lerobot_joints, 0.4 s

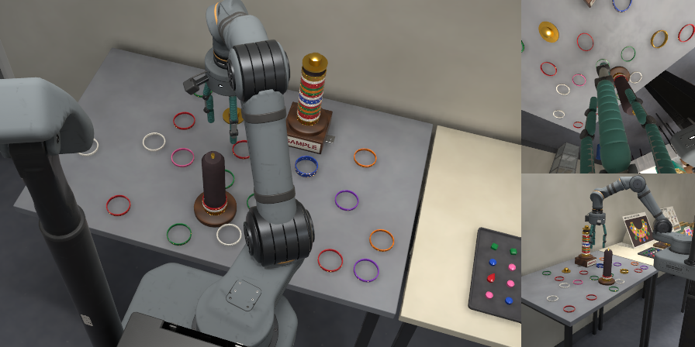R joints 11 -43 29 91 -20 72 14, 543 171 216, -1 0 -100, -4 -100 0, 76. Torso joints 783. Base. Camera -396 -156 1388, 57 15 -81, 29 -96 3
{"j1.pos": 11.2, "j2.pos": -42.6, "j3.pos": 28.9, "j4.pos": 90.5, "j5.pos": -19.8, "j6.pos": 72.1, "j7.pos": 13.6, "grip.pos": 60, "t1.pos": 783.1, "forward.pos": 0.0, "left.pos": 0.0, "turn_left.pos": 0.0}

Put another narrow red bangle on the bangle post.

{"j1.pos": 9.9, "j2.pos": -36.7, "j3.pos": 44.7, "j4.pos": 81.2, "j5.pos": -17.1, "j6.pos": 63.4, "j7.pos": 11.8, "grip.pos": 60, "t1.pos": 783.0, "forward.pos": 0.0, "left.pos": 0.0, "turn_left.pos": 0.0}
